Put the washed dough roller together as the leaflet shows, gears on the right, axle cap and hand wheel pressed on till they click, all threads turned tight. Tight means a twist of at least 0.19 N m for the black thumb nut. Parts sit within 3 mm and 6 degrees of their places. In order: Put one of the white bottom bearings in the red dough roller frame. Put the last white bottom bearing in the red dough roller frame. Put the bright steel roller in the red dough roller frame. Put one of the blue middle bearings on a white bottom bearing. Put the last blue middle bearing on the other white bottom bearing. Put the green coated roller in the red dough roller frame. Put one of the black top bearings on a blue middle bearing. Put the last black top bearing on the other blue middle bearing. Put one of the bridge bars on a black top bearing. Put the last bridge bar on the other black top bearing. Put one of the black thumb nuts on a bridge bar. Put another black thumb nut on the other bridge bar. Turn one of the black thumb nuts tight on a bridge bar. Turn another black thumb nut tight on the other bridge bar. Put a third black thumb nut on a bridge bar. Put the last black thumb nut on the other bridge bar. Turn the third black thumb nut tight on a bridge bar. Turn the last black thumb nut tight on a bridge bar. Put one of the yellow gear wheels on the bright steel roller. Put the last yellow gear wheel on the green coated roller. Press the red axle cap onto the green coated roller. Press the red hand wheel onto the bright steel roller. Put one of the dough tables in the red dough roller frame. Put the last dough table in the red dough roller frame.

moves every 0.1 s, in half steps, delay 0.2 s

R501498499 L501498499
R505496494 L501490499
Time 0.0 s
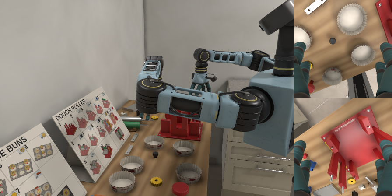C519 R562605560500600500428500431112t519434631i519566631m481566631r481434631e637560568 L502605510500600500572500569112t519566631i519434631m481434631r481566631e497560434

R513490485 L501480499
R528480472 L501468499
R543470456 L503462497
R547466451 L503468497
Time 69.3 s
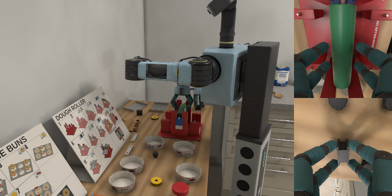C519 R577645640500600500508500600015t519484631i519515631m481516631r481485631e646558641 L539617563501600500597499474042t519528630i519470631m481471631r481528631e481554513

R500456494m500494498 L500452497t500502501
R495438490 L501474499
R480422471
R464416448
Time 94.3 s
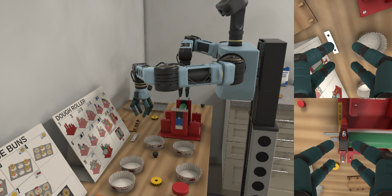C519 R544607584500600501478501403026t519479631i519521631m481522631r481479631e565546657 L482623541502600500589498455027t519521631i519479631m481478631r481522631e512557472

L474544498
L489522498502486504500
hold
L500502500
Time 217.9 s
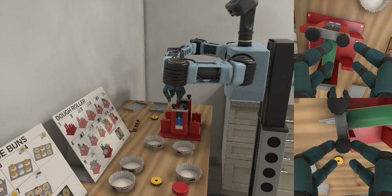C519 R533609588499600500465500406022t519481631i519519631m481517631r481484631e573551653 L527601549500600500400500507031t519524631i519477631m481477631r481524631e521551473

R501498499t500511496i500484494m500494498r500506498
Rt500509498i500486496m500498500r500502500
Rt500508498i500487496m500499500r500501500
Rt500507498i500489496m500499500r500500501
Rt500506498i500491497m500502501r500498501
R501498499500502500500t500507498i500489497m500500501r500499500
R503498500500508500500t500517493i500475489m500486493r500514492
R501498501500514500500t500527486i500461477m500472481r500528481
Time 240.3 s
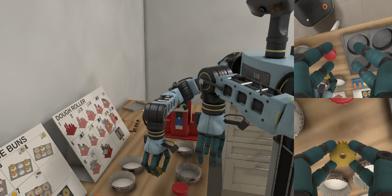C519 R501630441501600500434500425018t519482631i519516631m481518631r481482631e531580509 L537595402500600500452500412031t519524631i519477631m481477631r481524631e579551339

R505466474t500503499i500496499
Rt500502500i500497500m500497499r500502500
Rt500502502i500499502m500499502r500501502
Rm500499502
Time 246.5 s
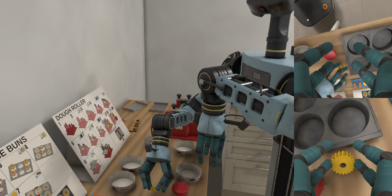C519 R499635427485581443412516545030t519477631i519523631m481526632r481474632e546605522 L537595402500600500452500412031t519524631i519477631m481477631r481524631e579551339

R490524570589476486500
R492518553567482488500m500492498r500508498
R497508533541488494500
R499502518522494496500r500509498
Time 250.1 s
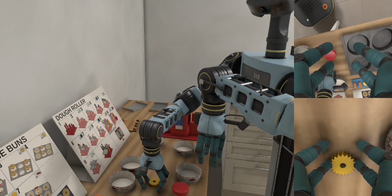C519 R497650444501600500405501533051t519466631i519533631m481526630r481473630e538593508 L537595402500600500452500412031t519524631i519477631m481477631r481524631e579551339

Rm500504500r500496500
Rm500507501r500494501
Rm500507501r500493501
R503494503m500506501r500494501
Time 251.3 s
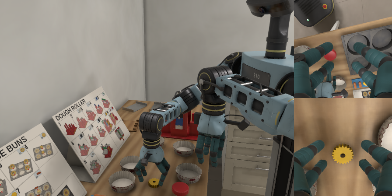C519 R497640444500600500405500530057t519463631i519536631m481536631r481464631e536591510 L537595402500600500452500412031t519524631i519477631m481477631r481524631e579551339

R511468526501454501500
R509480519500468500500
R506490511500482500500
hold
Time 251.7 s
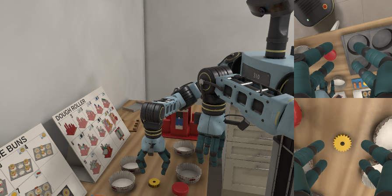C519 R498633448499600500400499506057t519463631i519536631m481536631r481464631e535589515 L537595402500600500452500412031t519524631i519477631m481477631r481524631e579551339

R502498504
hold
hold
R501510501t500505500i500495500m500495500r500505500
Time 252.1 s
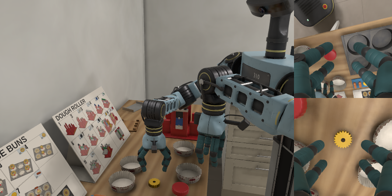C519 R499633448499600500400499501057t519463631i519536631m481536631r481464631e534589516 L537595402500600500452500412031t519524631i519477631m481477631r481524631e579551339

R501524501
R501548501t500505500i500495500m500495500r500505500
R500566503501500499500t500501500i500498500m500498500r500502500
R500570503t500505499i500493499m500493499r500507499
R501566501t500502500i500498500m500498500r500502500
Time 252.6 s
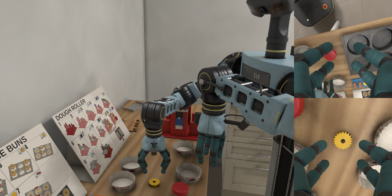C519 R499637448500600500400500501047t519468631i519532631m481531631r481468631e536591515 L537595402500600500452500412031t519524631i519477631m481477631r481524631e579551339

R503556503t500504499i500495499m500495499r500505499e507510498
R503544503t500500501i500501500m500501500r500499500
R503528503
hold
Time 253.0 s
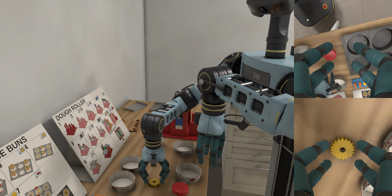C519 R499648448501600501400501501040t519472631i519528631m481527631r481472630e537593514 L537595402500600500452500412031t519524631i519477631m481477631r481524631e579551339

Rr500499501
Rt500500499
hold
hold
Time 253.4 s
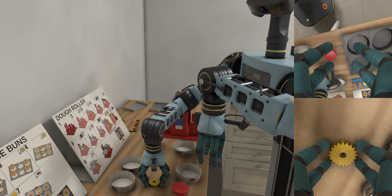C519 R499650448500600501400500501042t519471631i519529631m481529631r481471631e537593514 L537595402500600500452500412031t519524631i519477631m481477631r481524631e579551339

R501502501t500505500i500496500m500496500r500505500
Rt500504500
Rt500504500i500496500m500496500r500505499
Rt500504500i500496500m500496500r500506499
Rt500504500i500496500m500496500r500505500
R501502501t500504500i500496500m500496500r500504500
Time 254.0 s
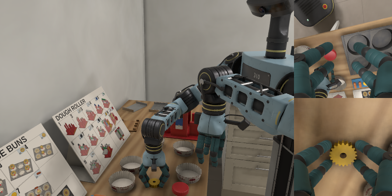C519 R499650448500600501400500501035t519475631i519526631m481525631r481474631e537593514 L537595402500600500452500412031t519524631i519477631m481477631r481524631e579551339

Rt500504500i500496500m500496500r500504500
Rt500504500i500496500m500496500r500504500
Rt500504500i500496500m500496500r500504500
Rt500502500i500501500m500501500r500504500
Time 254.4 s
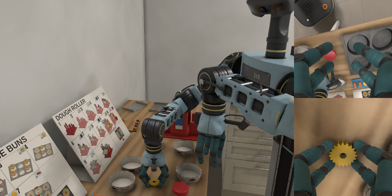C519 R499650448500600500400500501028t519479631i519523631m481521631r481480631e537593514 L537595402500600500452500412031t519524631i519477631m481477631r481524631e579551339

R501502501500500500500t500499500r500502500
R501500501t500503499i500496499m500495499r500504499
R501488501t500504499i500493499m500492498r500506498
R501470501
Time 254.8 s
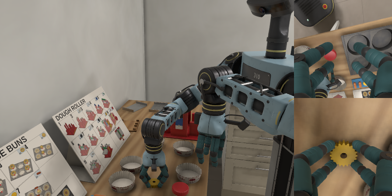C519 R499650448500600500400500501026t519480631i519522631m481521631r481482631e537593514 L537595402500600500452500412031t519524631i519477631m481477631r481524631e579551339

R501436501
R501406501m500496499
R500376503
R500364503
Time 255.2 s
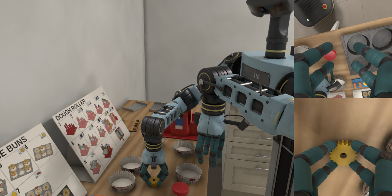C519 R499645448500600500400500501021t519482631i519520631m481518630r481483631e536592515 L537595402500600500452500412031t519524631i519477631m481477631r481524631e579551339

R500378503e473446500
R501408501e475446501
R501444501e482460502
Re489474501
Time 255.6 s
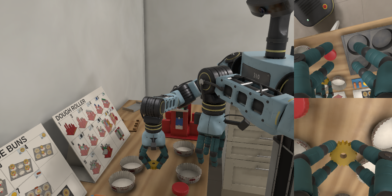C519 R498626448500600500400500501021t519483630i519520631m481517630r481483631e532584515 L537595402500600500452500412031t519524631i519477631m481477631r481524631e579551339

Ri500495498
hold
hold
hold
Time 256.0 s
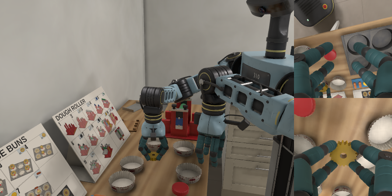C519 R498621448500600501400500501020t519483630i519519631m481517630r481483631e531581516 L537595402500600500452500412031t519524631i519477631m481477631r481524631e579551339

B499496496
B497486483
B494472466
B491459449
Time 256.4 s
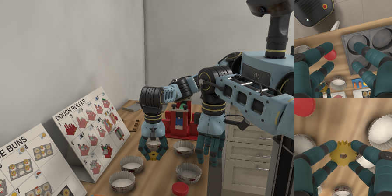C519 R498621449500600501400500502020t519484630i519519630m481516630r481483631e532581519 L537595403500600501451501413031t519524631i519477631m481477631r481524631e577551342

R502498515497500500500i500496499m500497499 B488449438
B487445432
B487446433
B488451440
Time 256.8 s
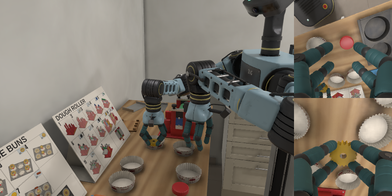C519 R500621486501600500401500517019t519484630i519519630m481516630r481483631e546581553 L532595435500600500439500421031t519524631i519477631m481477631r481524631e560550370

B491461453
B494475469
hold
Rr500504498
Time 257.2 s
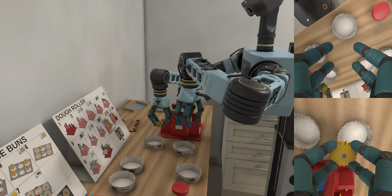C519 R510620524500600499405500532020t519483630i519519630m481516630r481483631e562581578 L532595468500600500427500432031t519524631i519477631m481477631r481524631e551551395

Rr500504499
hold
hold
hold
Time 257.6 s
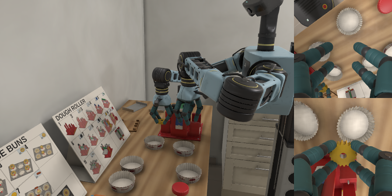C519 R510621524501600500406500533021t519482631i519519630m481517630r481483631e563581578 L532595468500600500426501433031t519524631i519477631m481477631r481524631e551551395

hold
hold
R501498501
R496498516496500502500
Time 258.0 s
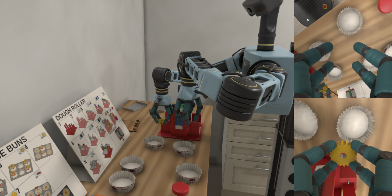C519 R510621525500600500406500533021t519482631i519519630m481517630r481483631e563581578 L532595469500600500426500433031t519524631i519477631m481477631r481524631e551551396

R488498537489500503500
R472500575476498508500
R457500610465496511500
R443500643455496513500
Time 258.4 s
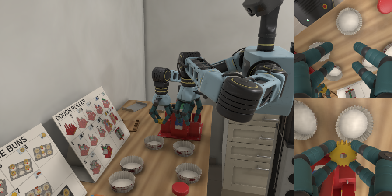C519 R509620527500600497406501533021t519482631i519519630m481517630r481483631e564582582 L532595469500600500426500433031t519524631i519477631m481477631r481524631e551551396

R436498661448496515500
R441500677443496518500
R460500683437494521500
R497500684435496524500
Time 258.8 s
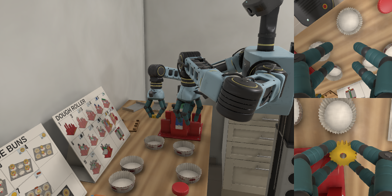C519 R500621548494596473405502530021t519482631i519519630m481517630r481483631e572584597 L532595469500600500426500433031t519524631i519477631m481477631r481524631e551551395

R541502678430496526500
R588502659433496526500
R622502639437496524500e641534574
R647502621442496522500
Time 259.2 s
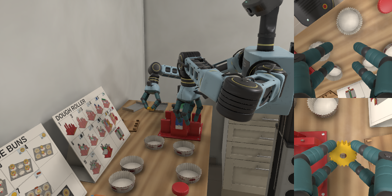C519 R499621575485579441404502527021t519482631i519519630m481517630r481483631e586589609 L532595469500600500426500433031t519524631i519477631m481477631r481524631e551551395

R658502609443496521500
R662502602443496521500
R662504599441496520500
R663506595440494521500
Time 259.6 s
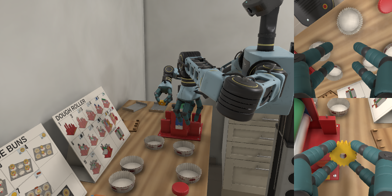C519 R521620595477554419403497526021t519482631i519519630m481517630r481483631e610593619 L532595469500600500426500433031t519524631i519477631m481477631r481524631e551551395

R657510581437494521500t499503499i500497500
R611524520440494521500
R560536458446496518500
R516534423461496513500
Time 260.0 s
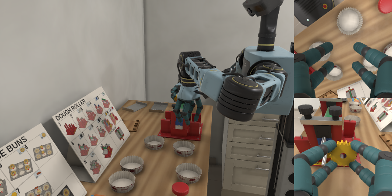C519 R545621609473523406404494526021t519482631i519519631m481517630r481483631e624595619 L532595469500600500426500433031t519524631i519477631m481477631r481524631e551551396

R498522422475496507500
R495510449
hold
hold
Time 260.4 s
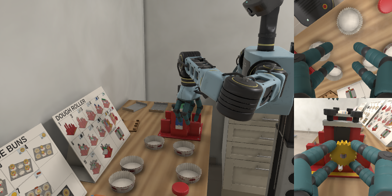C519 R548625600474501404404492526021t519482631i519519631m481517630r481483631e625602613 L532595469500600500426500433031t519524631i519477631m481477631r481524631e551551396

hold
hold
hold
hold
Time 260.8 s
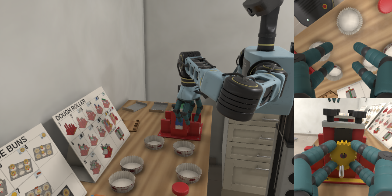C519 R548625598474500403404493526021t519482631i519519631m481517630r481483631e625602613 L532595469500600500426500433031t519524631i519477631m481477631r481524631e551551396

hold
R501498496
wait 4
R503500497500502494500
R503500494498502490500
R501500487498502487500
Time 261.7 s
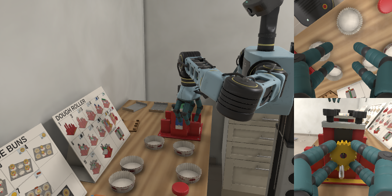C519 R548625598474500403404493526021t519482631i519519631m481517630r481483631e625602613 L532595469500600500426500433031t519524631i519477631m481477631r481524631e551551396

R499500483498500490500e506496503
R496500475498500493500
R494500471
R493500469
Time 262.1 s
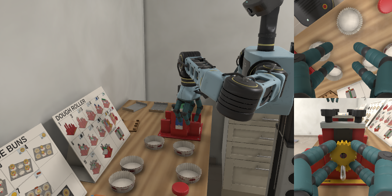C519 R548626596474500404404499526021t519482631i519519631m481517630r481483631e626602613 L532595469500600500426500433031t519524631i519477631m481477631r481524631e551551396

R494498471
hold
R499498489
hold
